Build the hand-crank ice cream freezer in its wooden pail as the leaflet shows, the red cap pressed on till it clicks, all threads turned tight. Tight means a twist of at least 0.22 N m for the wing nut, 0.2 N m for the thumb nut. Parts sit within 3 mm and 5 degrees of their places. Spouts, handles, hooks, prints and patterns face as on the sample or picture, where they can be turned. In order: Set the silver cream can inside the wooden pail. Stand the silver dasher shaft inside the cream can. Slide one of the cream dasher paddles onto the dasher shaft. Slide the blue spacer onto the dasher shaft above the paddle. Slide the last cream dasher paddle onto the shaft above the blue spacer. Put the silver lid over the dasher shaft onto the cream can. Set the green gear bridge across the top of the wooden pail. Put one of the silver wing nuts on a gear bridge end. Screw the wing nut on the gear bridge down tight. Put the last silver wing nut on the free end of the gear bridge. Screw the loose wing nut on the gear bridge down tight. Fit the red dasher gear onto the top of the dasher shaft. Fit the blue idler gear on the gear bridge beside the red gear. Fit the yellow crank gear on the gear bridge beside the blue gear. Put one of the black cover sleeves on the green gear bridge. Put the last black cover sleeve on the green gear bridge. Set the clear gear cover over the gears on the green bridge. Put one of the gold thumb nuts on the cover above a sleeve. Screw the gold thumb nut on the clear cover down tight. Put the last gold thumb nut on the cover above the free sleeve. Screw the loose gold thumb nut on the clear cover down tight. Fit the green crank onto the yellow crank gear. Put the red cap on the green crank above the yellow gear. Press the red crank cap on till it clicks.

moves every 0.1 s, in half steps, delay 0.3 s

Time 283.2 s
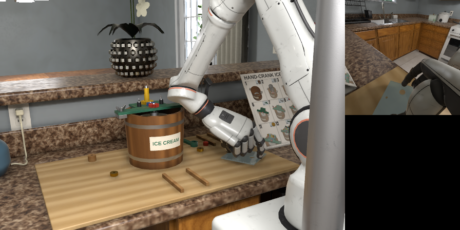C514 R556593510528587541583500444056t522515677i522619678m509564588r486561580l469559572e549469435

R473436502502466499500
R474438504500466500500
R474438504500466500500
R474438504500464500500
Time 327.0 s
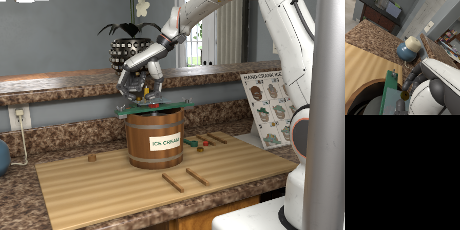C514 R474554525496600499401496488012t525543655i525591656m509562605r486557594l470555585e552473443

R495500510
R486498497
R480496486
R483496485
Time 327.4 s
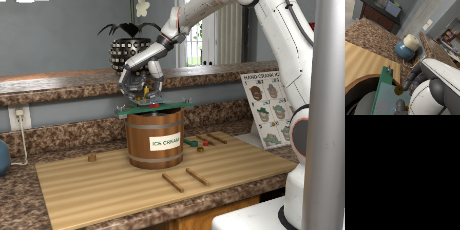C514 R473555530496600499401496488012t525543655i525591657m509562605r486557594l470555585e551475447

R492498486
R501498480
R506498470
R500498466
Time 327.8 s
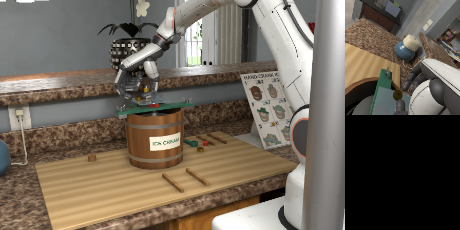C514 R470554528496600500401496488013t524542655i525591656m509562605r486557594l470555585e550475445

R490498468
R478500472t503504498
R474498478t502506498
R483498483
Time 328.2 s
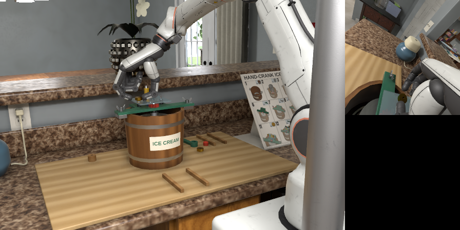C514 R470554522496600500401496488016t524539656i525591656m509562605r486557594l470555585e551472441

R500498489t499505499
R533498507t499501500
R555498526t499498501
R545498528
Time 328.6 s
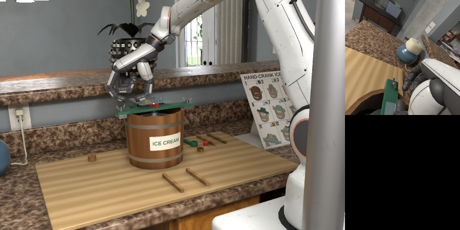C514 R466555518496600500401496488010t526545654i525591656m509562605r486557594l470555585e550471439

R520498518
R501500515
R498500522
R503500529
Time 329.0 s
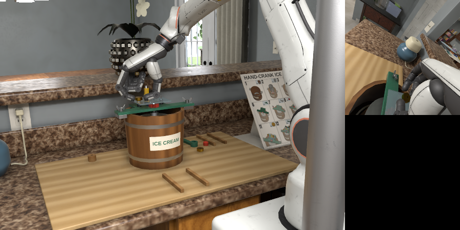C514 R474554523496600499401496488012t525543655i525591657m509562605r486557594l470555585e553471441

R508498527
R505498519
R496498512
hold
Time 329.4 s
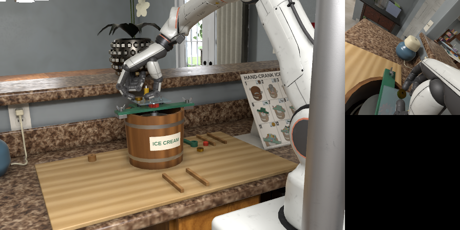C514 R474555528496600499401496488013t525543655i525592657m509562605r486557594l470555585e551474445

hold
hold
R491498493
R482498486
